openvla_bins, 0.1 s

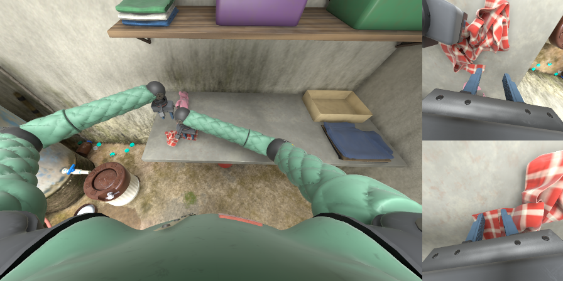R -139 -21 903, 3 51 86, -98 -14 12, 36. L -263 -143 856, 0 45 89, -100 -1 0, 46. Base. Head 0 55. Camera 1571, 0 -57 -82

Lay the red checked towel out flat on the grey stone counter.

127 128 128 128 128 128 72 128 128 128 128 128 128 107 128 128 128 128 128
